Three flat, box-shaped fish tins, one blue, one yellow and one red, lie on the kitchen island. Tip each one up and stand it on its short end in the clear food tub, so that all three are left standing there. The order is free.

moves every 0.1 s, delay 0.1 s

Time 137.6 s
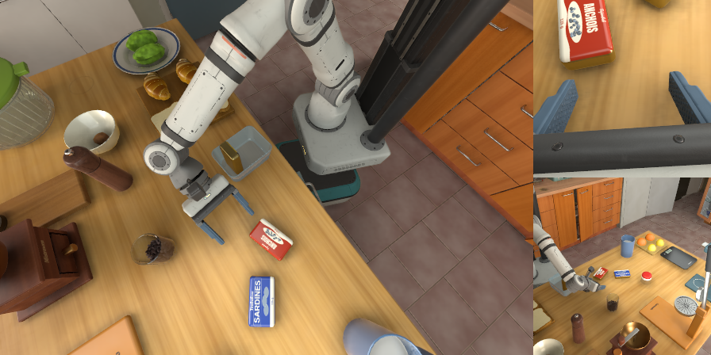C568 R479632269555563445429501430088e511551351

R511489499500498501500
R524488498499494501500
R533492496499491501500
R533500492500493500500
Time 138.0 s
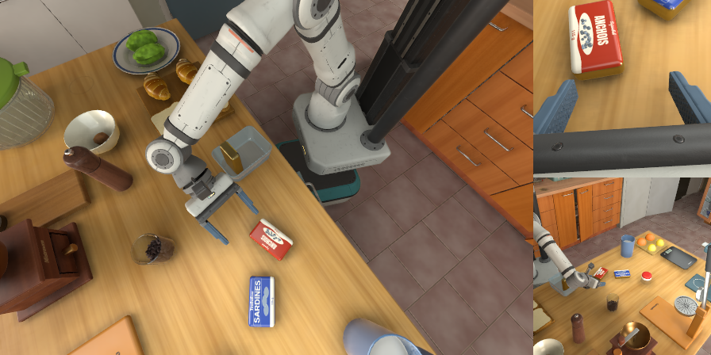C568 R484629268557563447432500427088e514549351

R529507490
R520510490
R512508492
R505504495
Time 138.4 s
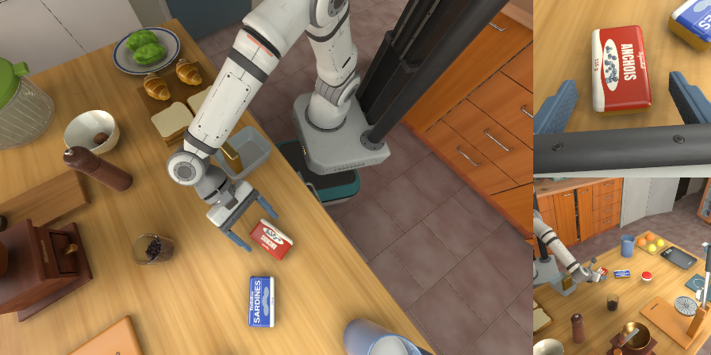C568 R496631265560563451436500423088e519548350

hold
R500500500
hold
R500500500500500500460
R500500501500500500460
R500500500500500500460
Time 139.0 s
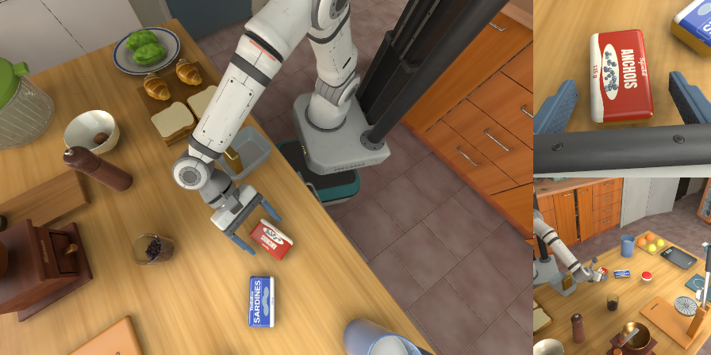C568 R497632263560563450436500423088e519548349

R500500500500500500460
R500500500500500500460
R500500500500500500460
R500500500500500500460
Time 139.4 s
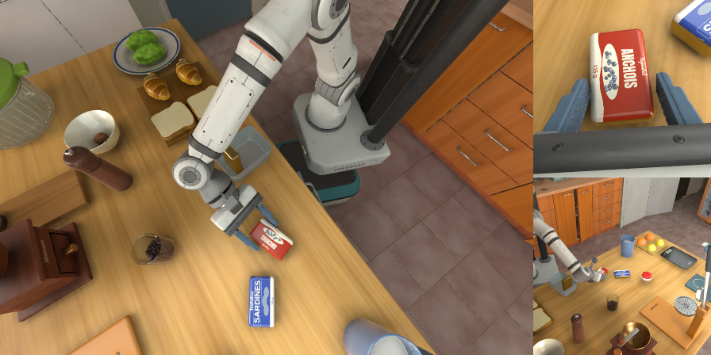C568 R497632264560563450436500423059e519548349

R500499500500500500490
R500498500500500500490
R500490500500500500490
R500481502499499502500
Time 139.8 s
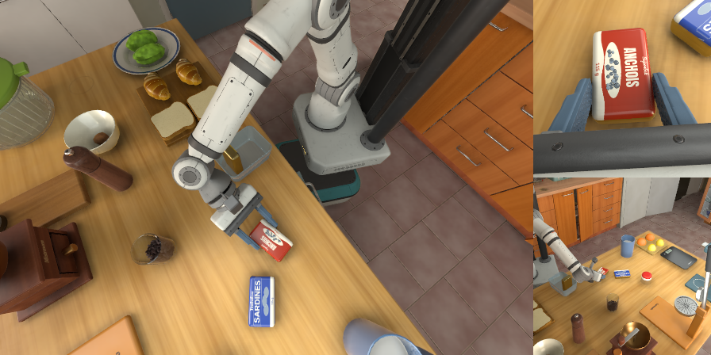C568 R497632263560563450436500423057e519548349

R499473511495495513500
R497469522492491525500
R496467534490487533500
R496469541490485537500
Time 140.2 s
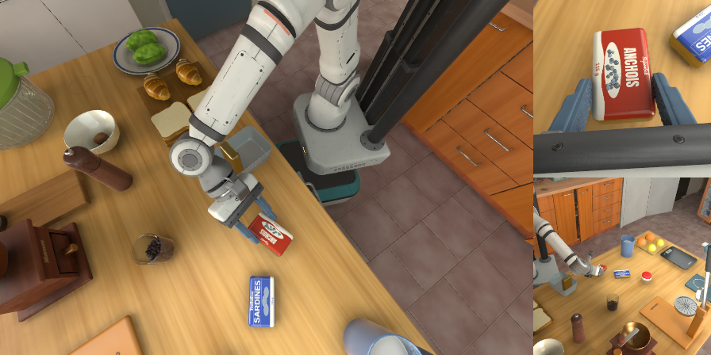C568 R497624266554568450441489420057e526543356

R496470546491484537500
R497469547493483537500
R497469548495483537500
R497471549497484538500
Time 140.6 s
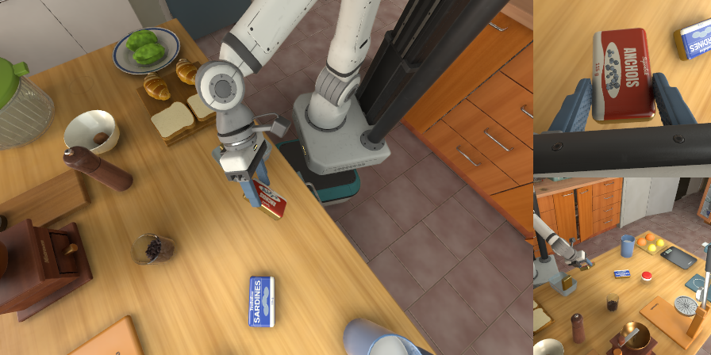C568 R495610286522582448479451415057e547535377

R495476549501484539500
R492484547505484540500
R489493543510483539500
R488499539512482538500
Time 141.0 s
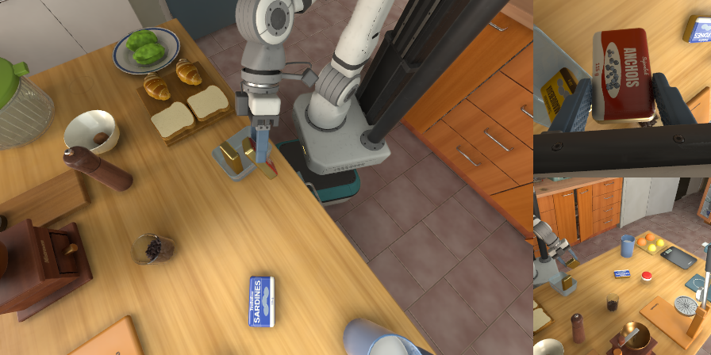C568 R493600306487585448528453416057e569535397

R487504532514483534500
R487507524513485528500
R487508511509490518500
R489508502505495508500
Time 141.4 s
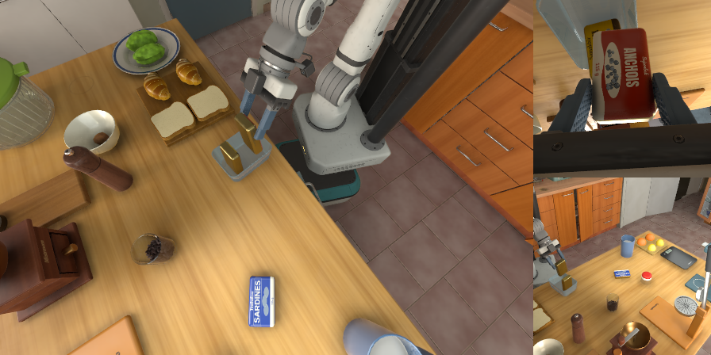C568 R488601319458579456562490422057e579539407

R493505498
R497502499501500501500
hold
hold
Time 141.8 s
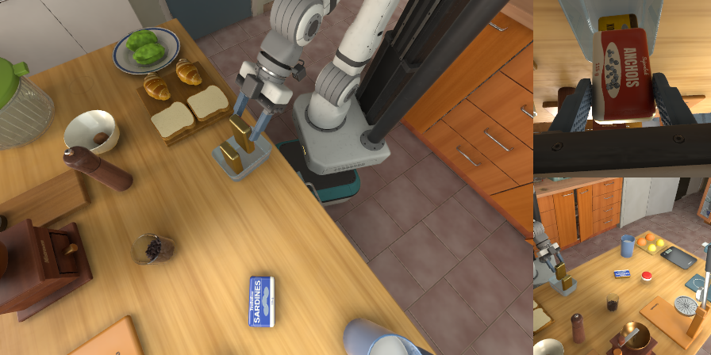C568 R484603320454578458566498425057e578538406

R499506499
R498513498
R496523496
R495529496501500501500
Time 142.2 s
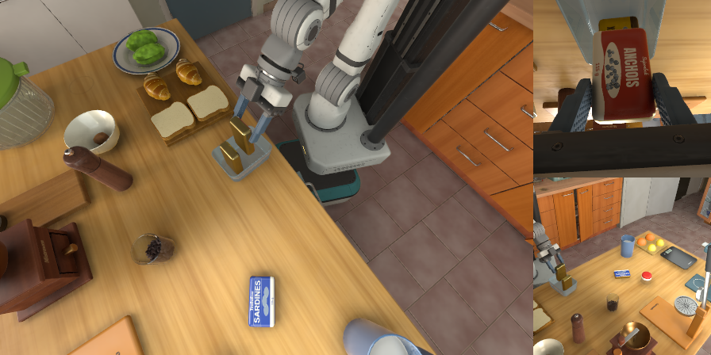C568 R484606319453578458566499425057e577538405

R495528497
R497523498
R499517499
R500512500
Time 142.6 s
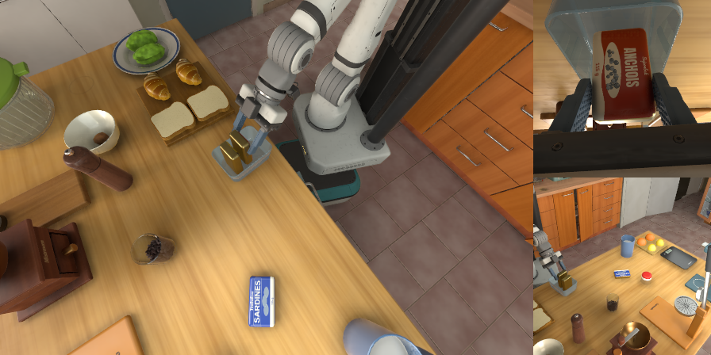C568 R482617318453578458566500425057e573536401

R501506500
hold
hold
R500500500500500499518
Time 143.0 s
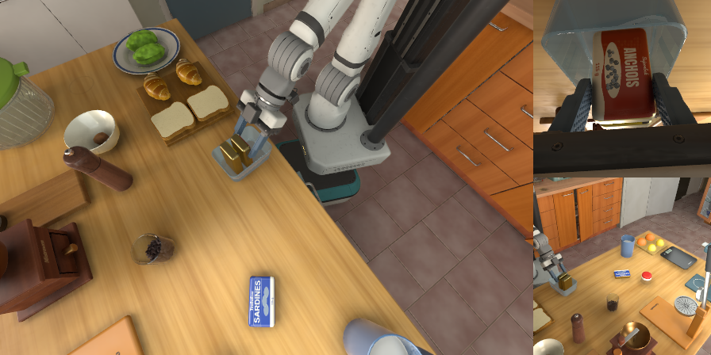C568 R482620318452577458566500425057e571536400

hold
hold
R500500500500500500500
hold
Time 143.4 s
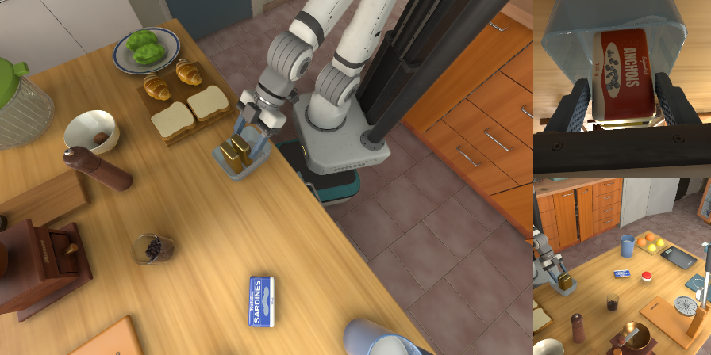C568 R482620318453578458566500425067e571536400

R500500500
R501499500
R505494504
R511487509
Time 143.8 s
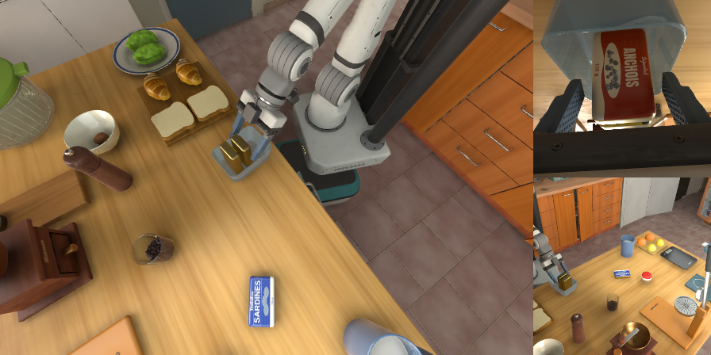C568 R482620318453578458566500425075e571536400

R517480514
R520476513498502498500
R518471496490511490500
R513467475483519480513
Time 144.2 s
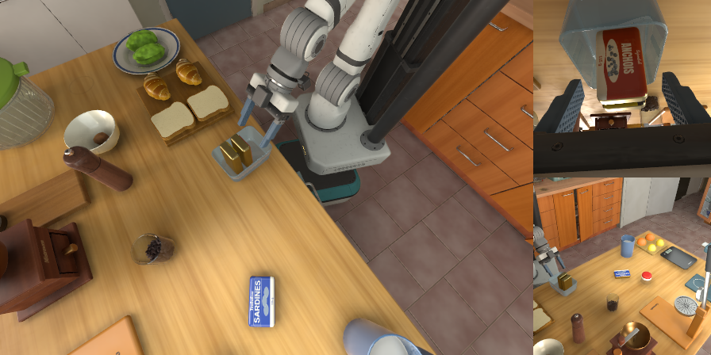C568 R488613323453578458565498424075e580539408

R509471460480524473500
R507478455480526470500
R506485453481526468500
R504491451483526468500
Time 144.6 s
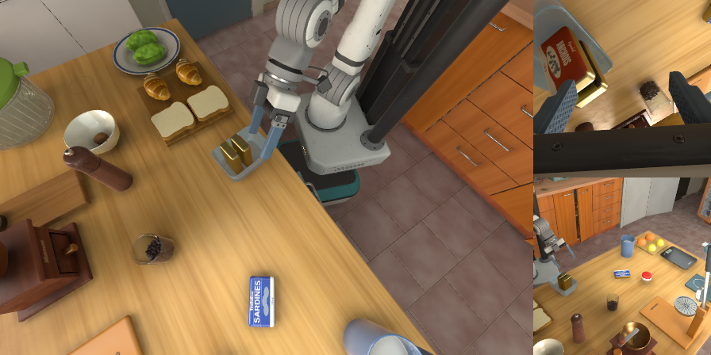C568 R493600307467580450525456414088e574538406

R503498449484526468500
R502503448485526468500
R500508447485526468500
R499512446485527468500
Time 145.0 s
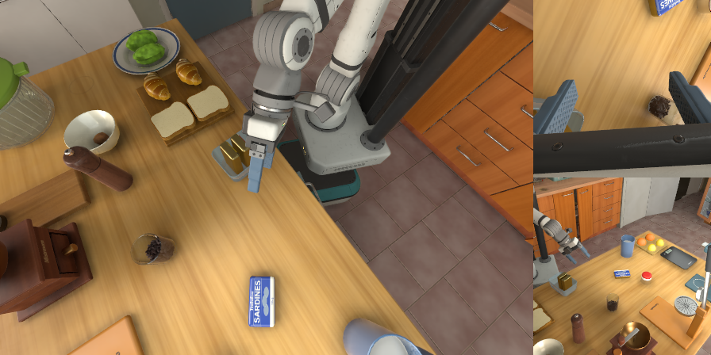C568 R495599286484579441469439427088e562534393

R498514446486527468500
R498514446487527469500
R497513446488528469500
R497511448488528468500
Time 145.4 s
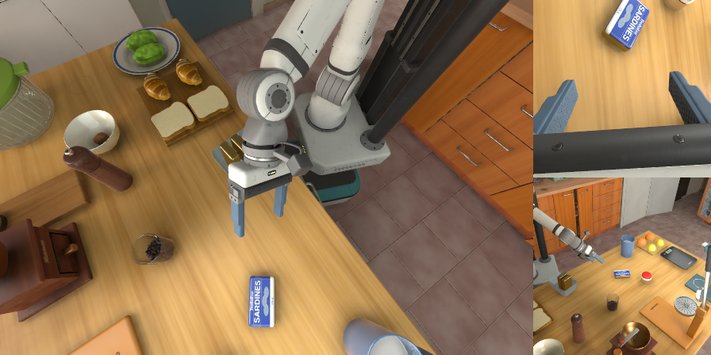C568 R495604266494573432426451454088e550534378

R498507452489525470500
R498504459491521473500
R499501469493516479500
R499500479495511485500
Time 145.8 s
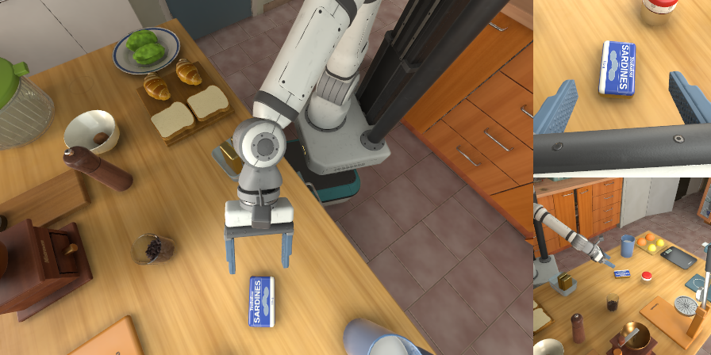C568 R494607245498564423401490493088e542537364

R500500490497506492500
hold
R500500500
hold
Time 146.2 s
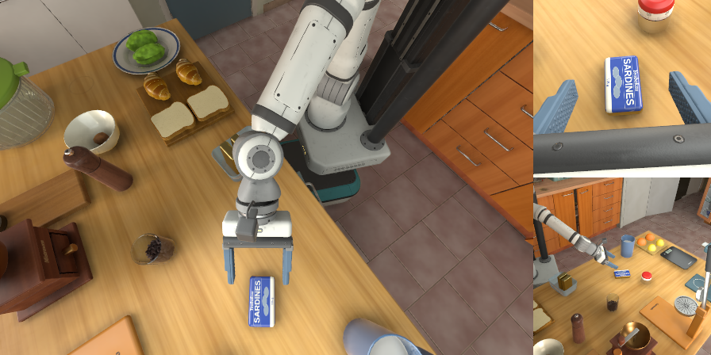C568 R494607241499561421400500501088e540538360

R500501500
R501508500
R501519498
R502532492
R501541486
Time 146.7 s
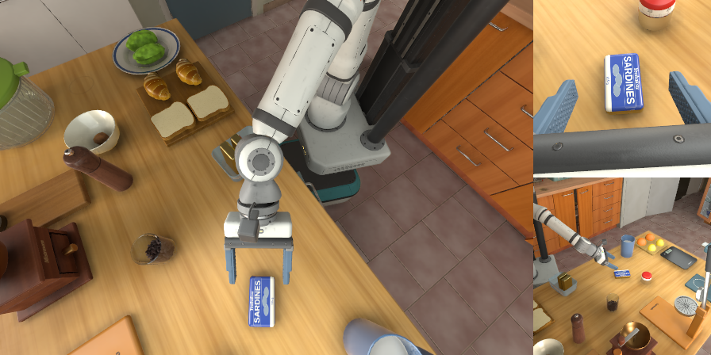C568 R494611240499561421400500501088e540539359

R501542484500501500500
R500538485
R501528489
R500519493
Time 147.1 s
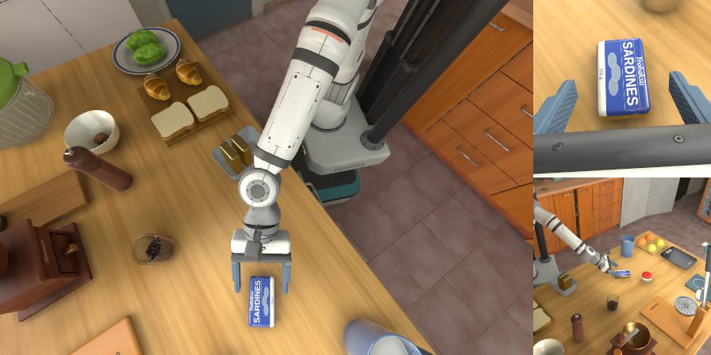C568 R494625235498561421400500502088e535543349

R500509498
hold
hold
R500499500
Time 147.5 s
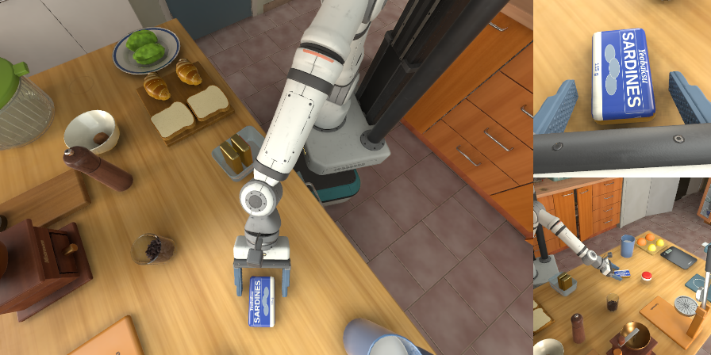C568 R495632233498561421400500502088e533545346

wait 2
R500500500500500500460
R500500500500500500460
R500499500500500500460
hold
R500500500500500500460
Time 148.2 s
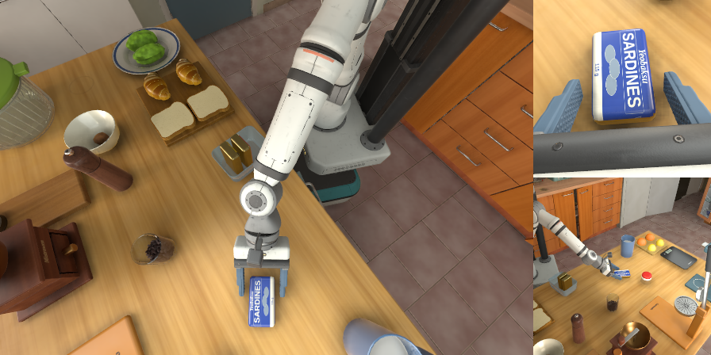C568 R495632232498561421400500502078e533545346

R500500500500500500460
R500500500500500500460
R500500500500500500490
R500495500500500500490
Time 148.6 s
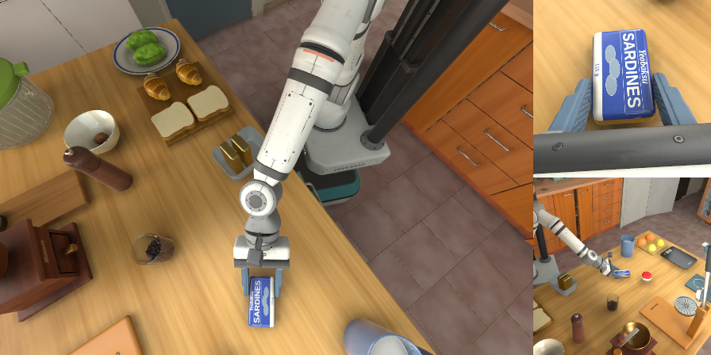C568 R495632232498561421400500502057e533545346

R500488500500500500490
R500480506501496506500
R500475518502489516500
R500475531504482525500
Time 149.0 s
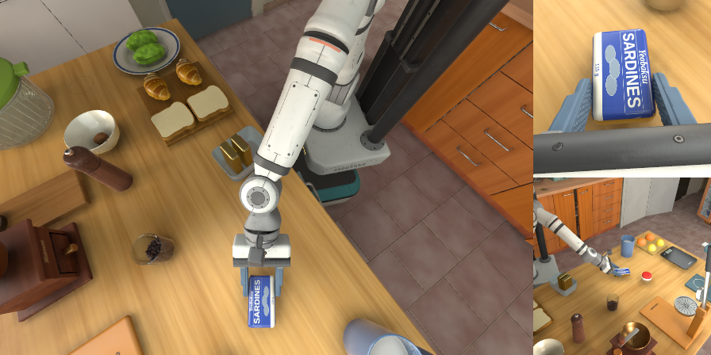C568 R495627234498562421400494498057e535543348

R502478540506477529500
R505481546508475529500
R508482551509473528500
R511482554509473525500
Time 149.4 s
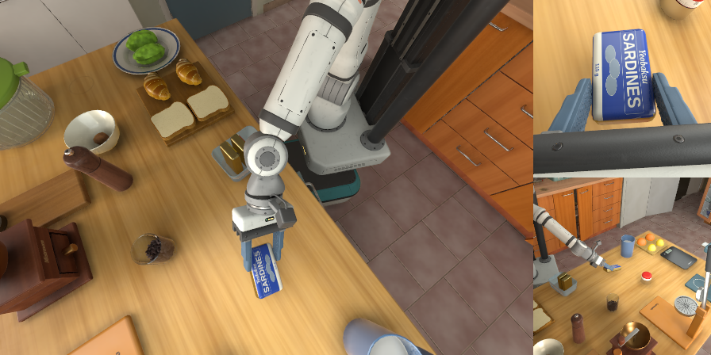C568 R496618251496567426416457466057e541538362

R512483556510473522500
R514482558511473521500
R513482559511474520500
R511482558511474521500
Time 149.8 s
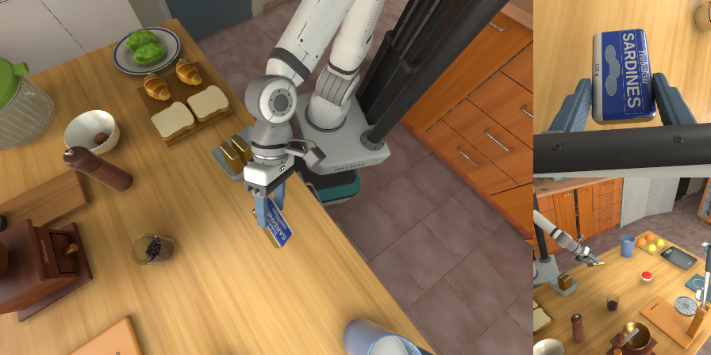C568 R501610274500576435453442433057e552534380

R508482557511474523500
R503482555511475526500
R498484551511475529500
R492487546511475532500
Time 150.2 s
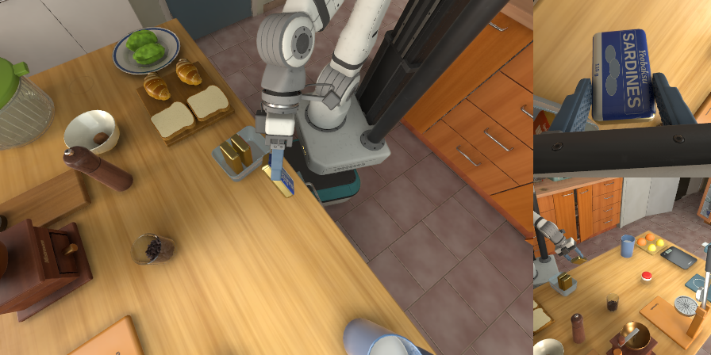C568 R503604295495583445494444417057e565535396

R488489542511476534500
R484491538512478534500
R481494534513480532500
R481499528513483527500
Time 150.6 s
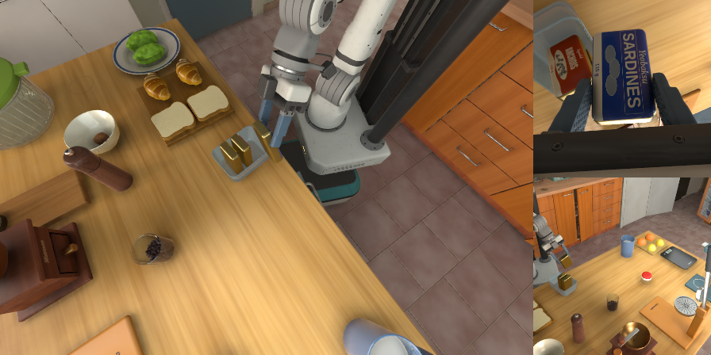C568 R499599313472583452545467417057e577539408

R483503523511488521500
R486507517508493513500
R490509513505497506500
R494508508
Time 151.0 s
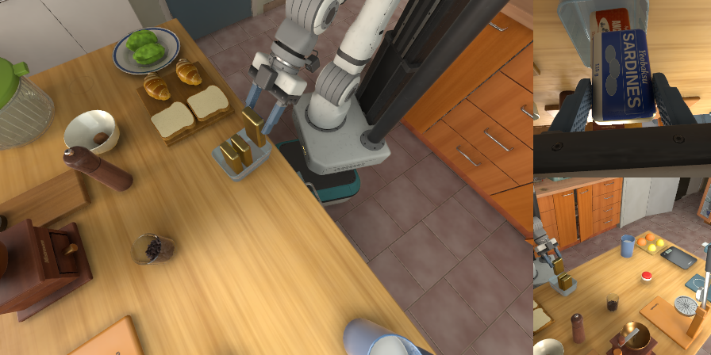C568 R492600322455579458565497424057e582541412

R497504504
hold
hold
hold
R500506499
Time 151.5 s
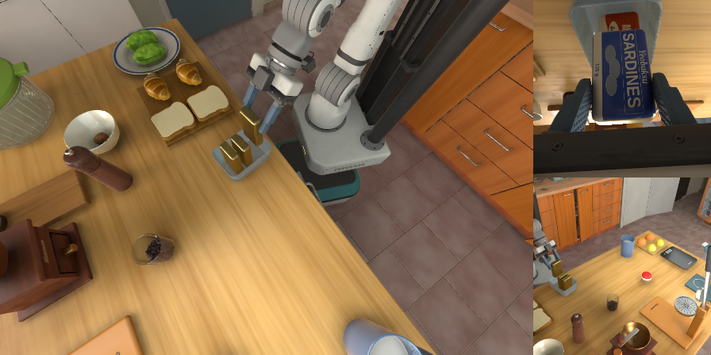C568 R490603325454579459566499425057e583541411

R499514498
R497524498500500501500
R496530498
R497529498
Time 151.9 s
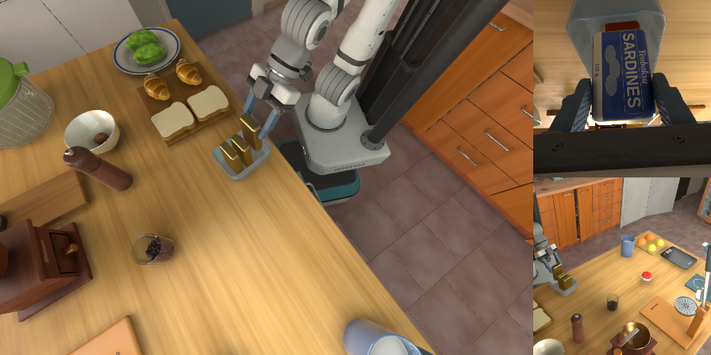C568 R489610324454579459566500425057e582540410

R498524498
R500517499
R500512500
R500506500
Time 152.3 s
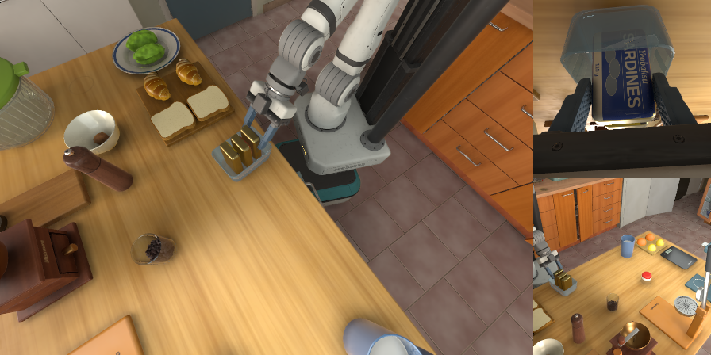C568 R488618323454579459566500425057e578538406

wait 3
R500500500
R500502500
R500503500
R500500500
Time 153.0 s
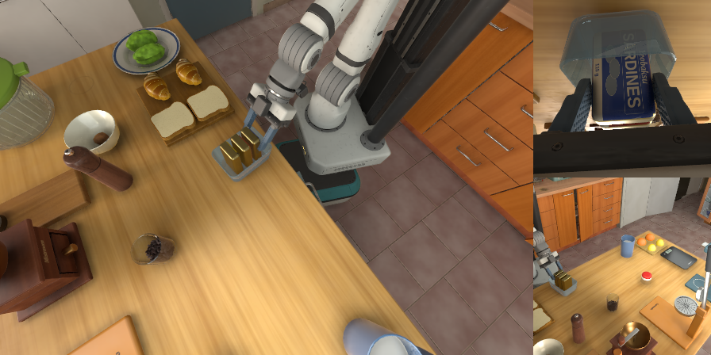C568 R488620323454579459566500425057e577538406

hold
hold
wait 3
R500500500500500500518
hold
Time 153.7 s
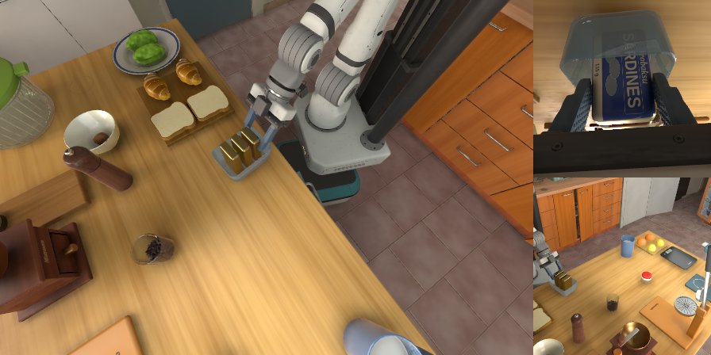C568 R488620323454579459566500425057e577538406

hold
hold
R500499500
R501490501
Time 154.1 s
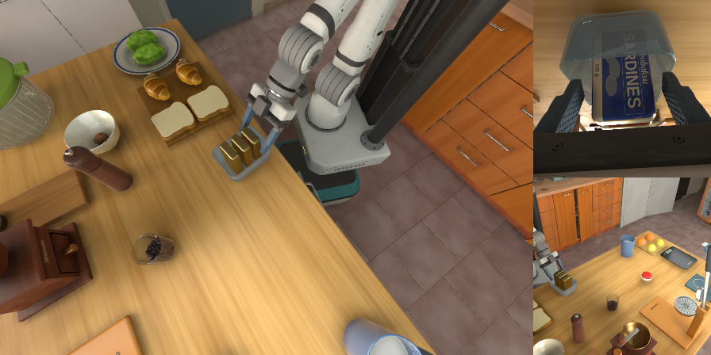C568 R488620323454579459566500425075e577538406

R502480502500500500535
R503469502
R502462502
R502455502
